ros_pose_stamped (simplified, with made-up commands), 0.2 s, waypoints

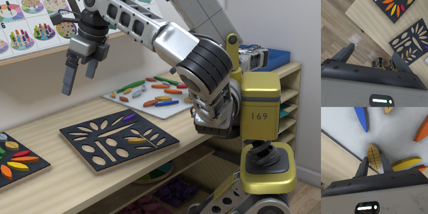R 225 -496 26, 0 0 -100, 43 -90 0, 35. L 365 319 386, 40 -2 -91, -5 -100 0, 110. Base. Camera -46 1120 668, 24 -89 -38, -97 -23 -7
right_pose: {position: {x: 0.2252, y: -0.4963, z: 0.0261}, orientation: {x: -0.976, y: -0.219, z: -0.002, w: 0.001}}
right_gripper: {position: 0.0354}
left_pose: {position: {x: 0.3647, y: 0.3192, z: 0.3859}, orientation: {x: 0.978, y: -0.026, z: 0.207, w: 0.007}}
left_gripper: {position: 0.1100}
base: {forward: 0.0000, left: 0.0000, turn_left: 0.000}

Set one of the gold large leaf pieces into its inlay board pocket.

right_pose: {position: {x: 0.2288, y: -0.4914, z: 0.0472}, orientation: {x: -0.977, y: -0.215, z: -0.002, w: 0.001}}
right_gripper: {position: 0.0261}
left_pose: {position: {x: 0.3647, y: 0.3193, z: 0.3859}, orientation: {x: 0.978, y: -0.026, z: 0.207, w: 0.007}}
